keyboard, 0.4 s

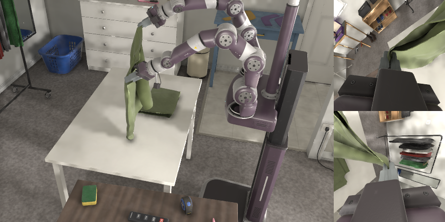R -109 649 1621, -80 57 18, -57 -82 4, 3. L -154 817 1362, -82 56 12, 52 64 57, 7. Base. Camera 1264, 2 59 81, 100 -3 0

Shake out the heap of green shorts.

R> d3 f14 w5 k3 e2 l1 x3 L> a11 r44 s18 k12 e7 l4 x3
